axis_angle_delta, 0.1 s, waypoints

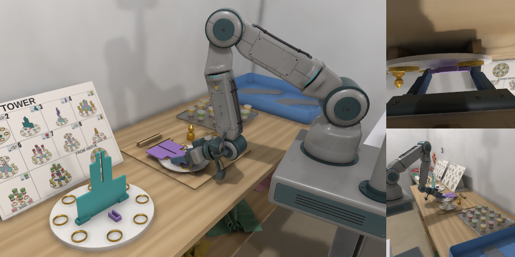R 515 70 41, 86 -14 -50, 16 99 0, 79. Camera 30 962 630, 41 -81 -43, -88 -47 6

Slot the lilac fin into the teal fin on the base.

position: -0.1 0.0 -0.1; rotation: -0.43 0.02 -0.90 1.0; gripper: 5.5
